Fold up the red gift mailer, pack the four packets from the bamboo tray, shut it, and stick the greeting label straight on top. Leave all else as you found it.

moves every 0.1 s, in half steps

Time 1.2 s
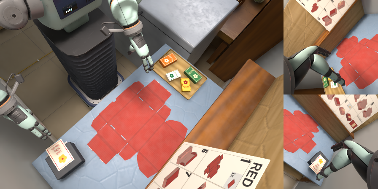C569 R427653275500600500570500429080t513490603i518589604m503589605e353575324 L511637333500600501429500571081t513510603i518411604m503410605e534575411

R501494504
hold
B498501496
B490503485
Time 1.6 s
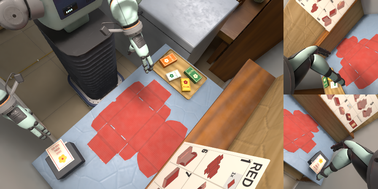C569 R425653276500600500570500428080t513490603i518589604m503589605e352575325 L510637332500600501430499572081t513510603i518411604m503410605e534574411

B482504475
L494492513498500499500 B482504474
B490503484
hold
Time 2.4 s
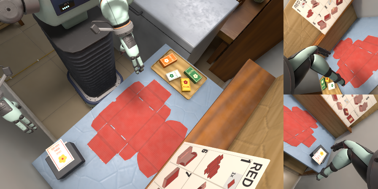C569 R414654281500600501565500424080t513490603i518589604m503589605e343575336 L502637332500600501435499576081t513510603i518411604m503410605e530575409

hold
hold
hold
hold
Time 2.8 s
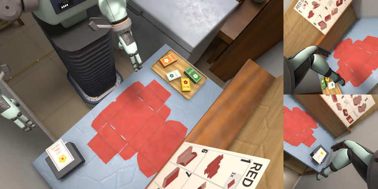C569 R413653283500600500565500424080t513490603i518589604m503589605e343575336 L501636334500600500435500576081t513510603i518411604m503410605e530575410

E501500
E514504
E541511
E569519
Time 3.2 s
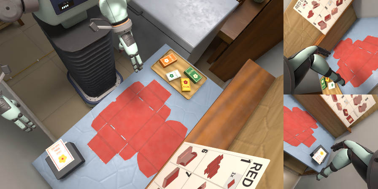C569 R414653282500600500565500424080t513490603i518589604m503589605e343575336 L501636333500600500435500576081t513510603i518411604m503410605e530574410

E584523
E576520
E549513
hold
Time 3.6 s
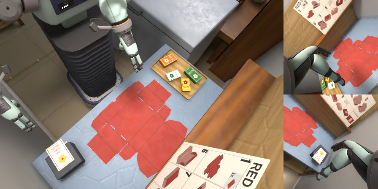C569 R414653282500600500565500424080t513490603i518589604m503589605e343575336 L501636333500600500435500576081t513510603i518411604m503410605e530575410

hold
hold
hold
hold
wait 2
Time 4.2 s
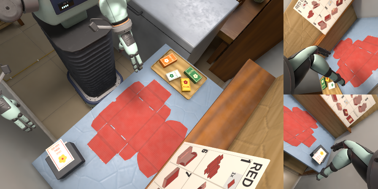C569 R414653282500600500565500424080t513490603i518589604m503589605e343575336 L501636333500600500435500576081t513510603i518411604m503410605e530574410

R504494501
R514492496497496497500
R524488489494492495500
R536482481492490494500e490544468
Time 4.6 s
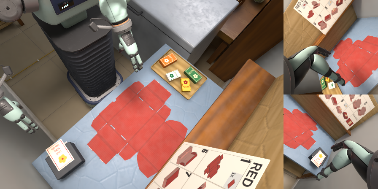C569 R418651280503600497568496427080t513490603i518589604m503589605e343577334 L501636333500600500435500576081t513510603i518411604m503410605e530574410

R547474471489490491500e487560459
R555464464486490486500e492570452
R560456458485490483500
R559448453484494479500
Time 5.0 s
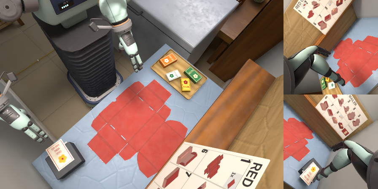C569 R430644270514598489572482433080t513490603i518589604m503589605e341592324 L501636333500600500435500576081t513510603i518411604m503410605e530574410

R554442446483498476500e512608448
R545440441486504473500e526624446
R532446436491510472500e535630454
R517456431497514472500e550628461
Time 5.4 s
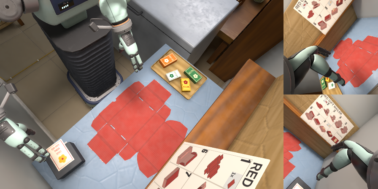C569 R440632256532593481564464432080t513490603i518589604m503590605e346617313 L501636333500600500435500576081t513510603i518411604m503410605e530574410

R501478429505518471500e561632472
R490506430513522472500e576634482
R485538436522524476500e589628495
R486572447532522480500e597618507
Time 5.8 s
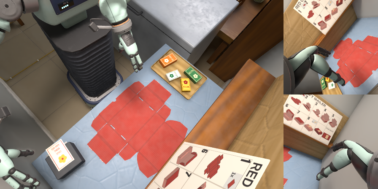C569 R438636241548587488545464418080t513490603i518589604m503590605e362645309 L501636333500600500435500576081t513510603i518411604m503410605e530574410

R502608463536516488500e603604516
R534644481533508504500e613588522
R578668502524498525500e625566524
R617670528512484543500e629544528
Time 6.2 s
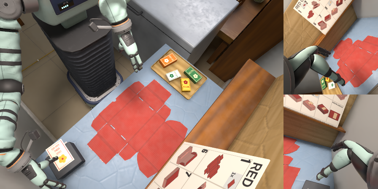C569 R449670238540591507545487412080t513490603i518589604m503590605e386665313 L501636333500600500435500576081t513510603i518411604m503410605e530574410

R632650553502474551500e625526530
R626620566495468550500e611514531
R608590570492466545500e597506530
R586560565491470536500e578500527
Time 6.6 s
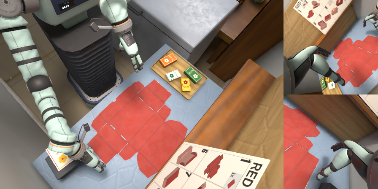C569 R474696252504599510567505426080t513490603i518589604m503589605e411669320 L501636333500600500435500576081t513510603i518411604m503410605e530574410

R562538553493478528500e556496523
R536520535495486516500e536494513
R517506517497492507500
hold
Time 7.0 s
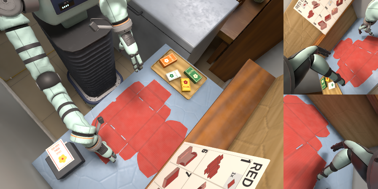C569 R481700258492599507573510432080t513490603i518589604m503590605e419668323 L501636334500600500435500576081t513510603i518411604m503410605e530574410

R499498502
hold
hold
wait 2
R498492506
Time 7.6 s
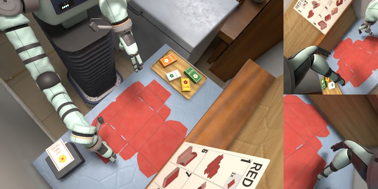C569 R481700258492599507573510432080t513490603i518589604m503590605e419668323 L501636333500600500435500576081t513510603i518411604m503410605e530574410

hold
hold
hold
L497498500500502500500
L493500492498506499500e505516491
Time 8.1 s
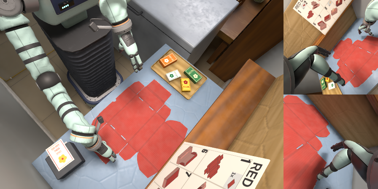C569 R481700258492599507573510432080t513490603i518589604m503590605e419669324 L501636333500600500435500576081t513510603i518411604m503410605e530574409

L485504480496514499500e509536479
L478508467493522499500e517558473
R499496502 L477510455490526500500e519578467
L479512447489528501500e522600464
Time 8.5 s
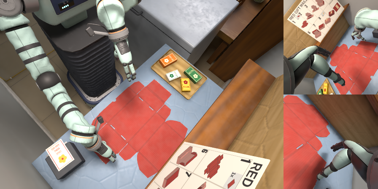C569 R480700258492599507573510432080t513490603i518589604m503590605e419669324 L496639324500600495449504586081t513510603i518411604m503410605e533585404

L489512440483526502500e522622469
L508514439480520502500e519640477
L534520445479510504500e510654485
L566536456483498505500e501666498
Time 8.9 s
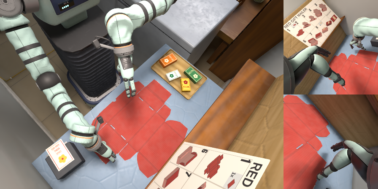C569 R480700258492599507573510432080t513490603i518589604m503590605e419669324 L501643310497599483460514590081t513510603i518411604m503410605e536614398

L602556472489486504500e489666514
L627586495497478503500e479660529
R499496504 L640616524506470502500e470652540
L641638552516468503500e462636547
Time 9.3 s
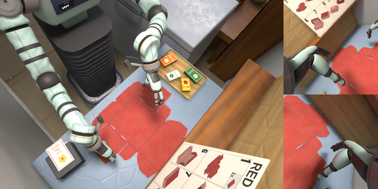C569 R480700258492599507573510432080t513490603i518589604m503590605e419669324 L529664311496599485444510582081t513510603i518411604m503410605e532648404

L624648575523468503500e457616550
L602646587526472503500e457594547
L575628589526476503500e462572541
L549598576522482502500e469548532
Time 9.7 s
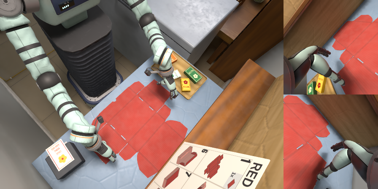C569 R481700258492599507573510432080t513490603i518589604m503590605e419669324 L549694329493600502429493570081t513510603i518411604m503410605e524670414

L528562551514490501500e481528518
L510526523507496501500
L501506508
hold
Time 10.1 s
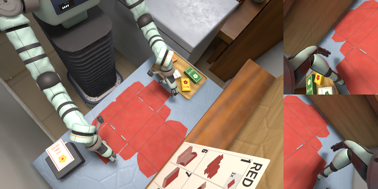C569 R480700258492599507573510432080t513490603i518589604m503590605e419669324 L551701334492599507427489568081t513510603i518411604m503410605e521674417

hold
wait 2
L499494502
L497492503
hold
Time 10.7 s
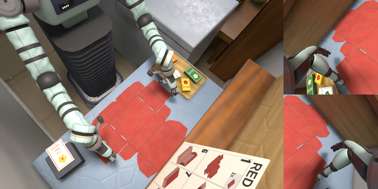C569 R480700258492599507573510432080t513490603i518589604m503590605e419669324 L551700334492599507427490568081t513510603i518411604m503410605e521674417

hold
hold
R501520498 L502522501
R504546498 L504548498
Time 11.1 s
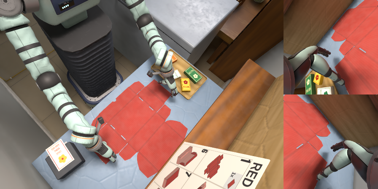C569 R481702258492599507573510432080t513490603i518589604m503590605e419669323 L551702334492599507427489568081t513510603i518411604m503410605e521674417

R505562497 L505560497501500498500
R507566495501500498500 L507564498
R504554495 L504554498
R500538500 L503540500
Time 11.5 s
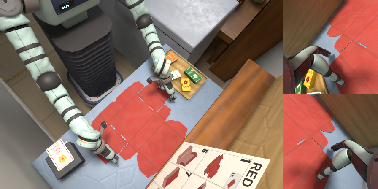C569 R482716256492599508573511432080t513490603i518589604m503590605e419668323 L553716333492599508427489568081t513510603i518411604m503410605e520675418

R497528503 L500530503
R497524503 L497524503
R497520503 L497522503
R497518503 L497520503
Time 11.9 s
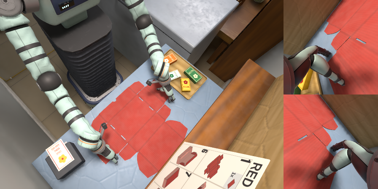C569 R482723256493599507573510432080t513490603i518589604m503589605e420668323 L553722333493599507427490568081t513510603i518411604m503411605e519675418

R499510504 L497514503
hold
R500508500
R500508500
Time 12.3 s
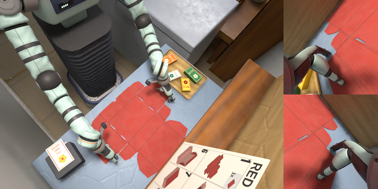C569 R482723257494600506573509432080t513490603i518589604m503590604e420668323 L553723333494600506427492568081t513510603i518411604m503410604e519675418

R497508503 L497508503m501501502
R486504514 L485504516
R470500527m501499502 L472502529
R457498540m501495502 L460500540m500507502
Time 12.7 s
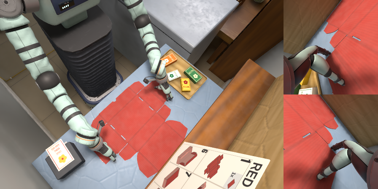C569 R478723260494600506573509432080t513490603i518589604m504594604e416673326 L549723337494600506427492568081t513510603i518411604m504404604e518679422

R450500549m501493503 L451500548m500509503
R446500554m500493502 L446502551m500509502e476530545
R443500554m500493501 L443502551m500509502e473528545
R444502553 L444504553e469528544
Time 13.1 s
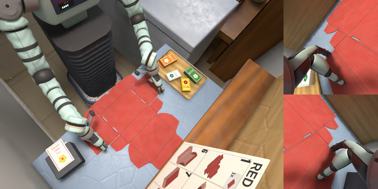C569 R466723271494600506573509432080t513490603i518589604m504589606e405684336 L537723347494600506427492568081t513510603i518410604m504409605e512686432

R446502551 L446504551m500507501e468526543
R449502547 L450504549m500507501
R456502542m499497501e450514521 L456504544
R463502537e450508514 L463502537
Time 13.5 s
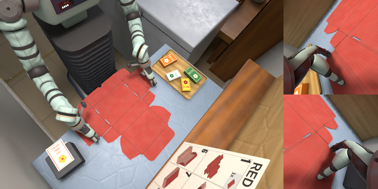C569 R456723281494600506573509432080t513489603i518589604m504589605e394690345 L527723357494600506427492568081t513511603i518411604m504411605e505691442

R468498530 L467498528
R480474515m500497501 L478476511e491504498
R494448501502500501500 L491454492e515492479
R498450509497496497500m500501499 L493458484502508501500m500497499e525488479
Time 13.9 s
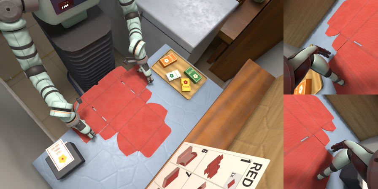C569 R453716283494600506573509433080t513489603i518589604m503587606e391691346 L523717358493600507428490568081t513511603i518411604m504416606e504692443

R496468527492492494500m500503499 L487476481499518502500m500495499
R490482551486486491500 L480490484497528500500m500495499
R489490571480482486500 L478496482497534500500
R489496581478480482500 L475500480497536500500
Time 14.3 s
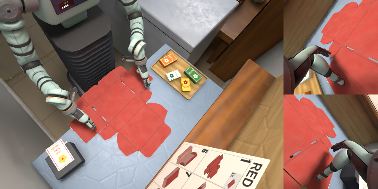C569 R452713292500600495579497439080t513489603i518589604m503589605e383693355 L520715354494600507442491581081t513511603i518411604m504411605e509690441

R489498584478480482500 L475502477497538500500
R488498585477480484500 L473502476497538500500
R488500585478478482500 L473502476496536502500
R487500582478478482500 L473502476496536502500
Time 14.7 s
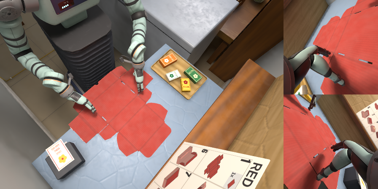C569 R450713312517596478587475457080t513489603i518589604m503589605e367694372 L513716347497600506470493595081t513511603i518411604m504411605e514687439

R487498582478480482500 L473500476496536499500
R488498585478478482500 L473502476496536499500
R486500584477478481500 L473502476496536502500
R487502577477480481500 L473502476496536502500
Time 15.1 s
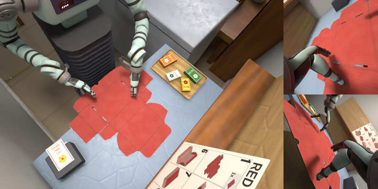C569 R447712330534587465587457476080t513489603i518589604m503590605e352687386 L507717342498600504498496600081t513511603i518411604m504411605e517684435

R489504568480480484500 L475500477497536500500
R492516551486486489500 L475500477497538500500
R496532533492492494500 L473502476497538500500
R501546518 L473502476497536500500
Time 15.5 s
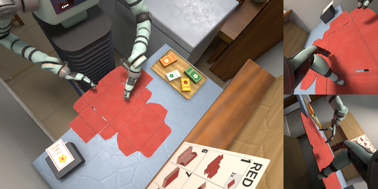C569 R447717339543581460585449488080t513489603i518589604m503590605e344681390 L502718336500600503527497596081t513511603i518411604m504411605e520680429

R501552506 L473500476496536502500
R502532501 L473500476494536501500
L476500478496532499500
L486498489497520500500
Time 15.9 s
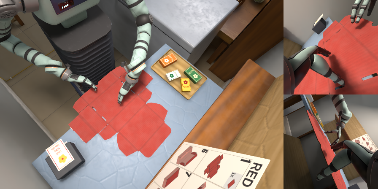C569 R447723339543581461585449488080t513489603i518589604m503590605e344682389 L497719330500600500550500587081t513511603i518411604m504411605e520677422

L494496498
L499496502500500500500
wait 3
R500498500
hold
R500498500
hold
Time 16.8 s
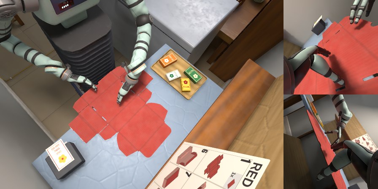C569 R447723339543581461585449488080t513489603i518589604m503590605e344682388 L496719330500600500551500586081t513511603i518411604m504411605e520677421

hold
Rt500503501i500497501m500497500 L497514497
R500498500t500508501i500492501m500492500 L495530493
R504504495t500511501i500489501m500488500 L495532496
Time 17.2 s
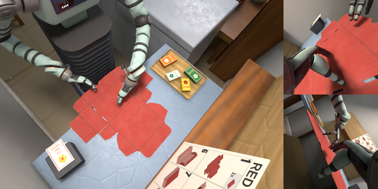C569 R447724339543581461585449488077t513494604i518583606m503584605e344682388 L496723329500600500551500586081t513511603i518411604m504411605e519677420

R507508488498498499500t500512500i500488500m500488500 L498526499
R508510483t500504500i500499500m501500500 L500526503
R509510482t500510501i500494501m500497500 Lm500498502
R514500480t500503500i500498500
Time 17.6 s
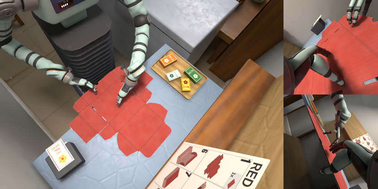C569 R449726336544581460585448490059t513505605i518576606m504578605e346684384 L495724329500600497551503586081t512511603i518411604m503412604e518678420

R519486480500500503500t500503500m500495500
R519464482503500505500i500499499m500496500
R519448482507500508500t500507500i500497500 Lm500497502
R523442478510500510500t500521498i500489500m500494499e530518491 Lt501498501m500497503
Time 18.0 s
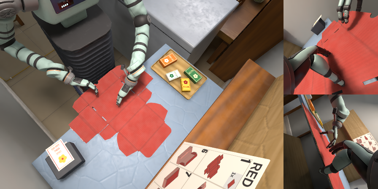C569 R453718332540584463587453488057t515503605i518572605m503573605e349686382 L495724329500600497551503586081t512511603i518411604m503411604e518678421

R530442470513500513500t500532496i500484499m500492499 Lm500497503
R540450463516500518500t500527496i500489499m500494499
R548466457521500522500t498493500i500508500m500503501 Lm501497502
R553480453524500525500t498485501
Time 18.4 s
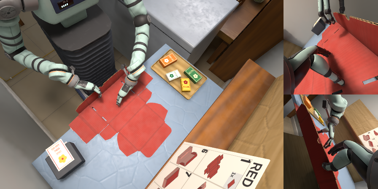C569 R461710325528593475593468483042t515513605i518565605m503569605e362692372 L495723329499600496551504586081t512510603i518411604m503411606e518678421

R553496450524500527500t497484500
R550514451524500527500t495491499m500502500 Lt502499500m501497501
R546526453523500526500e581498435
R538536459518500519500t494502500
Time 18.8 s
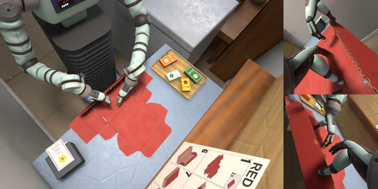C569 R471714316509599492597490479061t516499604i518572605m503572606e380693355 L496723329499600496551504586081t513510603i518411604m503410606e518678421

R529540467513500513500t493504500
R516526480507500508500t493505500
Rt492510500
Rt490512500 Lm501498500
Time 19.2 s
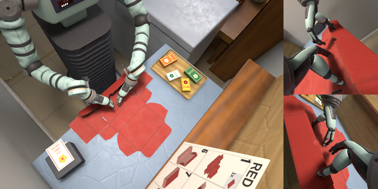C569 R473716314503600497597497478063t517496604i518572605m503572605e387692350 L496723329500600496551503586081t512510603i518411604m503410606e518678421

Rt490514500 Lm502498500
Rt489516500
R499510494497498495500t489518499
R484492507490498487500t488520499
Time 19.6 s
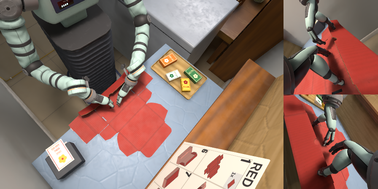C569 R472716315504600495597495478060t515499604i518572605m503572605e387692351 L496723329500600497551503586081t512510603i518411604m503410605e518678421

R465472524484498479500t489520498 Lt503499500m502499501
R453464536480498474500t491517498
R447466540479498475500t497510499 Lt502497500m501498502
R448470522492502491500t500505500 Lt502496500
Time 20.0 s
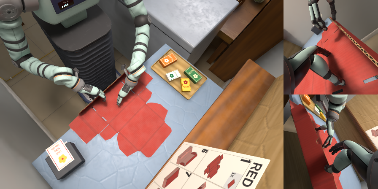C569 R462708322519596482595477480043t505517603i518572605m503572605e371693362 L496723329500600497551503586081t513511602i518411604m504410605e518678421

R456474500509506508500t501500501 Lt502495501
R459478484520508519500t502497501e503494471
R456478478524508522500t504494501 Lt502496501
R444482483516508515500t506491501 Lm500499502
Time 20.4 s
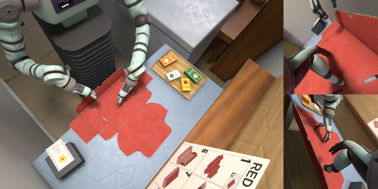C569 R452703320507600494596492472046t508514604i518572605m503572605e369692358 L496723329499600497551503586081t514511602i518411604m504410605e518678421

R428492493505506504500t505492501
R414504505495502491500e417482567
R407512513484500482500e406474607 Lt500496501m500499501
R420524513481500479500t501498500e417466613
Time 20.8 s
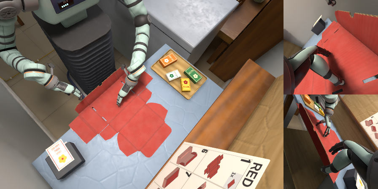C569 R436704322513598489594484471052t512507605i518572605m503572605e352687371 L496723329499600497551503586081t513510602i518411604m504410605e518678421

R441536506482500481500e442466597
R468558495481500479500
R492578491481500479500
R500580490483500483500 Lm501500501
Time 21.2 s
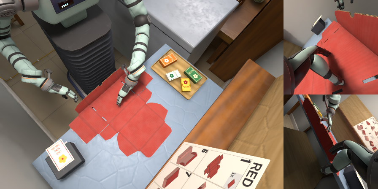C569 R428718321530592473590463476054t513506605i518572605m503572605e344682387 L496723329500600497551503586081t513510602i518411604m503410605e518678421

R502570491486500486500
R501542493492502491500
hold
R500502497500500500500
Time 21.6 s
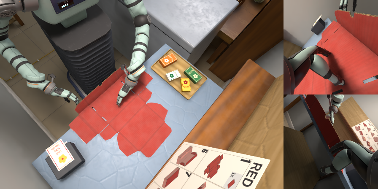C569 R428725320535588468587457477054t513506605i518572605m503572605e342681386 L496723329500600497551503586081t513510602i518411604m503410605e518678421

Lm500500502
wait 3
R503500497 Lm501500502
R502502494
R502502494
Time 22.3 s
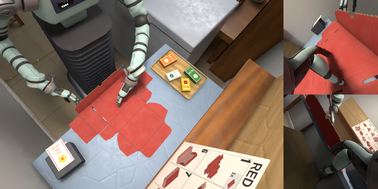C569 R428726320535588468587457477054t513506605i518572605m503572605e341681386 L496723329500600497551503586081t513510602i518411604m503410605e518678421

Lt500496500
Lm501500502
hold
Lt500496501
hold
Lm501501502
